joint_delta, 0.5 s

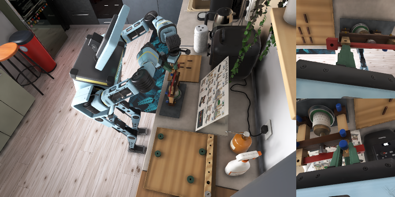R joints 131 -6 -98 97 -106 92 -68, 457 95 1098, 62 -10 -78, 16 99 0, 17. L joints 130 24 -95 90 107 -92 -133, 495 87 1123, 2 -1 -100, -33 -94 0, 0. Torso joints 459. Base. Camera 570 -783 2028, -21 55 -81, 98 12 -17

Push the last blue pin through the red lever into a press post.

R498504490482485493487483 L493499496500503499499500 B500500500
